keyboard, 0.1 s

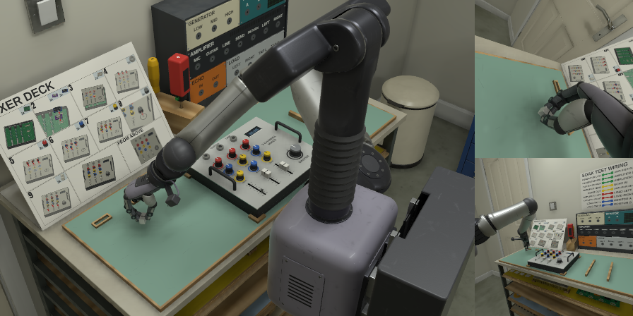R -214 922 913, 1 100 0, -99 1 11, 7, tips 13 27 104, 19 47 105, 6 47 105, -8 34 51. Base. Camera 970, 0 64 77, 100 0 0

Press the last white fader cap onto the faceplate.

> d22 r9 w7 q4 x7
